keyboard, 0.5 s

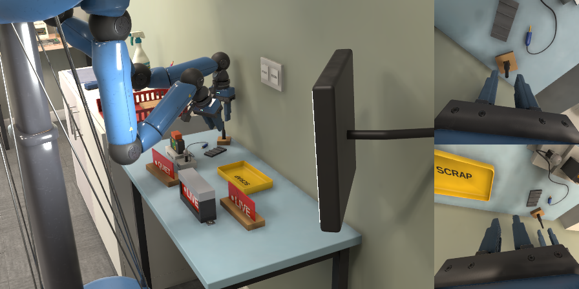R -37 650 1742, 30 87 40, -81 0 59, 25. L -13 711 2000, 0 100 0, -82 0 57, 33. Base. Camera 824, -2 38 92, 100 5 0

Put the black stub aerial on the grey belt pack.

L> a1 f37
